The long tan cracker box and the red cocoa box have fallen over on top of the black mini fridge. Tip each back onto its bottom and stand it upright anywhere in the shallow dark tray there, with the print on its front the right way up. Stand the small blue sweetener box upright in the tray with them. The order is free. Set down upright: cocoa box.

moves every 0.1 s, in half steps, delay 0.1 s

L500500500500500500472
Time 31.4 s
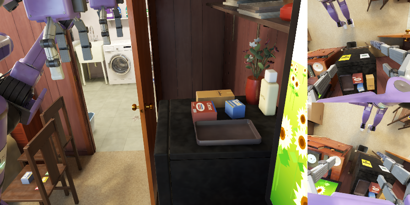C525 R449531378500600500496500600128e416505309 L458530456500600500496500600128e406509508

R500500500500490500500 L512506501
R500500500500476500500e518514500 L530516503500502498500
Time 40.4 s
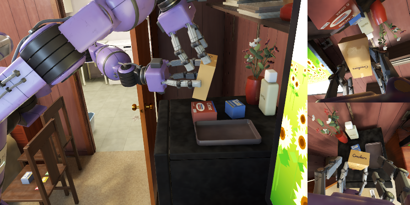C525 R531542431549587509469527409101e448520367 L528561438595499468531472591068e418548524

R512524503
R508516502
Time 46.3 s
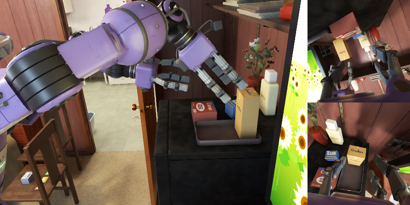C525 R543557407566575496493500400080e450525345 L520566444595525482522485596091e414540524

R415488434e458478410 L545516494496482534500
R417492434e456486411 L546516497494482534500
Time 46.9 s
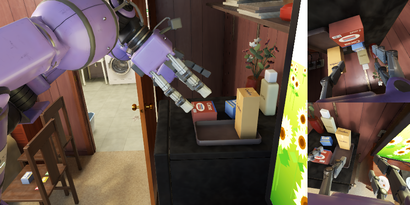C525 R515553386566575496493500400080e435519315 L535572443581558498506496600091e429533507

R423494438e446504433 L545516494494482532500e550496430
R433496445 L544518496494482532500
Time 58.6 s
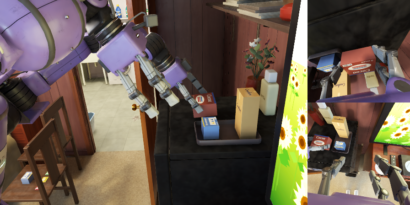C525 R500550380553585504488512401091e427519304 L528584440560580495512497599091e433534503

R542492574521506522500 L493472496503516470500
R542494572523506522500 L491480496503516470500
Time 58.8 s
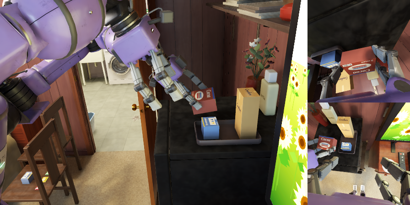C525 R504549388545589510484519403120e432517312 L528581440568573493517494598091e431534506

R542494572523508522500 L491484494503516470500
R542494572524508520500e540506574 L490482491503516470500
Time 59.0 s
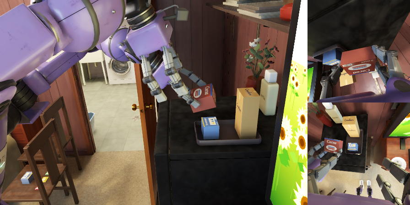C525 R509548396537591517480525405124e437518320 L527579439575565490522490597091e428534510

R542492572524506520500e537508577 L489482493503516470500
R540492572522506520500e536514581 L489484493503516470500
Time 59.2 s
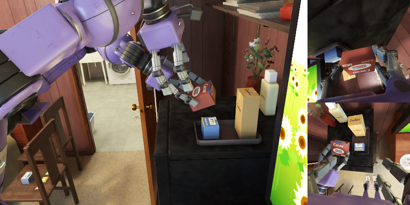C525 R514547405530592524474532409124e442519328 L526577438582556486526486595091e425536513

R538494565520506519500e532516582 L491482494504516468500
R534496556519506517500 L491484494504516468500
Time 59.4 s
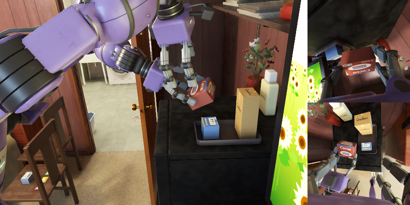C525 R518546413522593531469536412124e446520338 L524575437587546481530481593091e422538517

R526496544516506512500 L489484493503516470500
R519494531510504509500 L487482493503516470500
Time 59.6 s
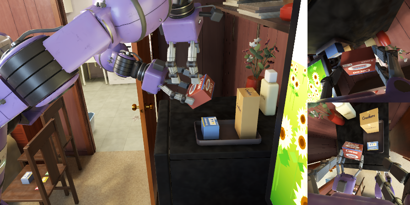C525 R522546418517592536465540415124e449523347 L524573437590535476533476591091e420541519

R508496516505502503500 L488482491504516468500e485524519
R503500505 L489484493503514470500
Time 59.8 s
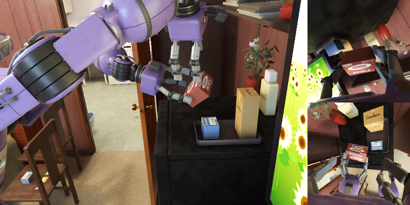C525 R523545421514591539463541417124e450524353 L522571436592525471536470589091e418544522

L489484493503514472500
R501500496 L491486494504512474500
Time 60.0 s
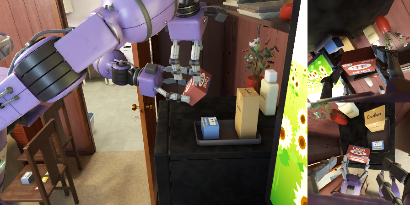C525 R523545422515591539463542417124e451524354 L521570435593515466537465586091e417546524

L493490494503510480500
L495492497501508486500
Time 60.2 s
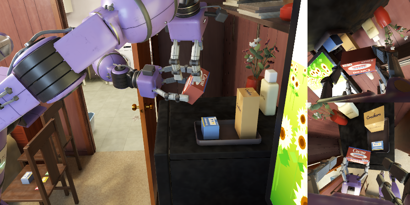C525 R523546421515591539463542417124e451524354 L520568435592507462537460584091e415549526

L496494499500504492500
hold
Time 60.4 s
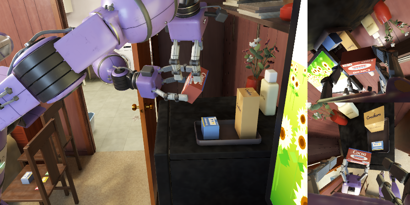C525 R523546421515591539463542417124e451524354 L519568434592503460538458583091e415551527

hold
hold
R504520509
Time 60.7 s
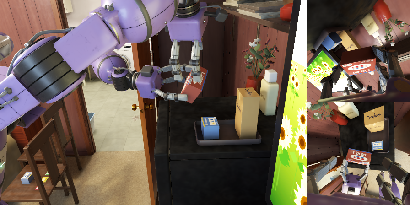C525 R523546421515591539463542417124e451524354 L519567434592503460537458583091e415552527

R506540518
R507548522
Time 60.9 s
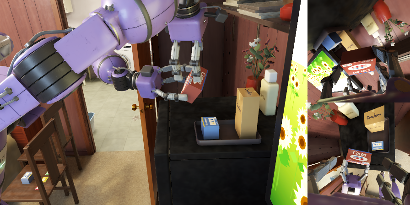C525 R524547422515591539463542417124e451525354 L519567434592503460537458583091e415552527

R505542520
R504536515
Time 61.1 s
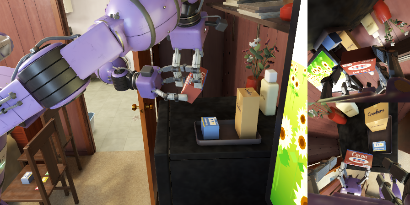C525 R524552425515591539463542417124e452527353 L519567434592503460537458583091e415552527

R503526511
R502518509e501500502
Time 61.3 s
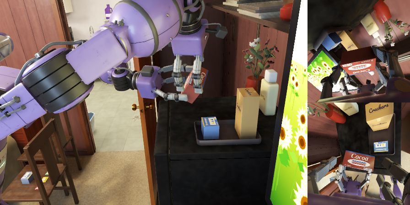C525 R525557426515591539463542417124e453529353 L519567434592503460537458583091e415552527

R502516507
hold
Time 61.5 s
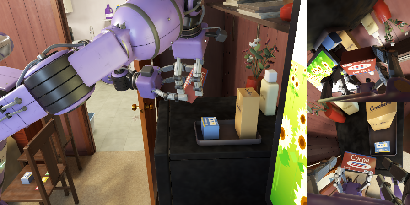C525 R525559427515591539463542417124e454530353 L519567434592503460537458583091e415552527

R500504500500500502500
hold
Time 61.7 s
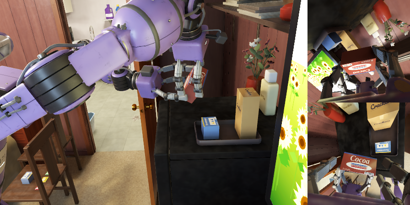C525 R525560428515591539463542417124e454530353 L519567434592503460537458583091e415552527

R500500500500500500464
hold
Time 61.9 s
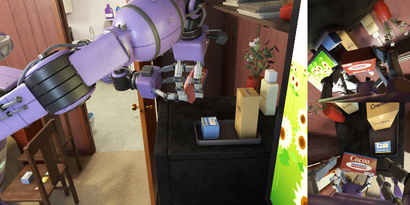C525 R526560428514591539462542417124e454530354 L519567434592503460537458583091e415552527

hold
hold
hold
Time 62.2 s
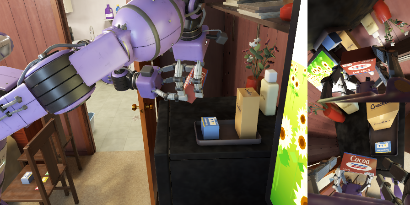C525 R526560428515591539462542417123e454530354 L519567434592503460537458583091e415552527

hold
hold
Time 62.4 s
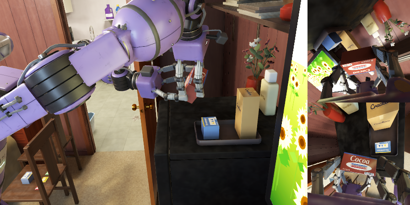C525 R526560428514591539462542417098e454530354 L519567434592503460537458583091e415552527

hold
L500500500500500500526
hold
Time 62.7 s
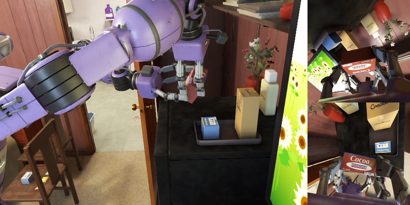C525 R526560428515591539462542417090e454530354 L519567434592503460537459583090e415552527

hold
hold
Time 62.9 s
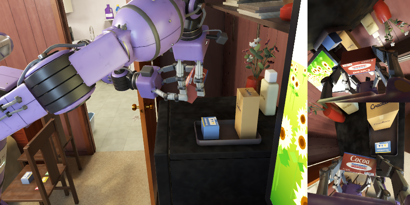C525 R526560428514591539462542417090e454530354 L519567434592503460537459583093e415552527

hold
hold
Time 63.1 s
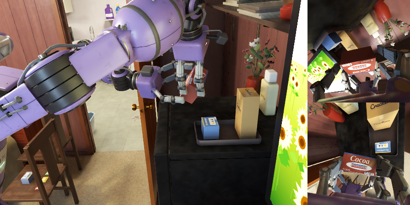C525 R526560428514591539462541417090e454530354 L519567434592503460537459583117e415552527

R501500496497498497500 L491500504
R504502491491496494500 L472500512
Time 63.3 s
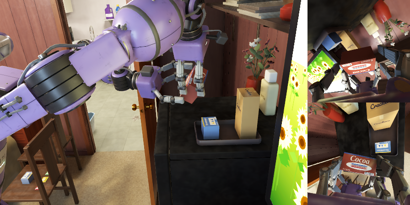C525 R526560428514591539462541417090e454530354 L519567434592503460537459583116e415552527

R506504483484494488500 L454498528
R510506478478490482500 L442498545
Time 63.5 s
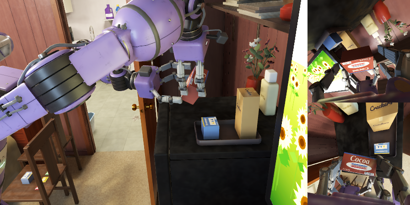C525 R526561427516592536465540415090e454530354 L517567435592503460537459583116e412551528

R511506474474488479500 L450498560
R512508474474490479500 L475498570
